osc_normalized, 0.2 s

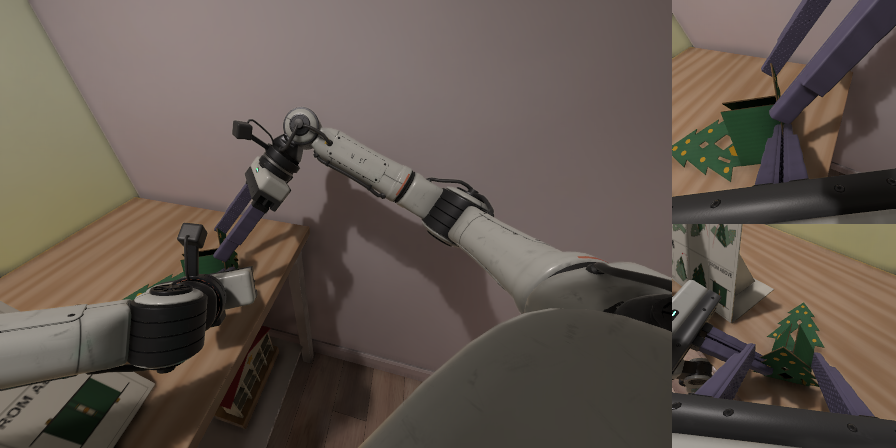R 558 -101 127, 10 71 -70, 96 -26 -13, 84. L 525 -84 67, 72 -31 -62, -39 -92 0, 2. Base. Camera 138 -53 452, 62 -48 -62, -61 -79 0

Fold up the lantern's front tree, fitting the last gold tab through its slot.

[0.013, 0.021, 0.094, -0.097, -0.014, -0.042, -0.32, 0.000, 0.000, 0.000, 0.000, 0.000, 0.000, 0.94, 0.000, 0.000, 0.000]
